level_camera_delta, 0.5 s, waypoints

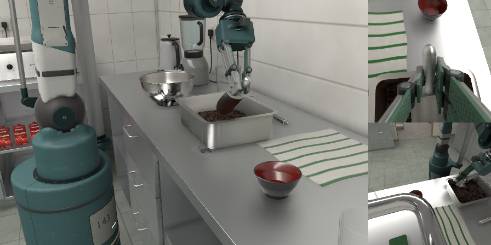R 165 265 1029, 5 82 -57, -97 -9 -21, 19. Camera 460, -1 34 94, 100 4 0

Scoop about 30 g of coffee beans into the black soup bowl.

R492553523495501499481
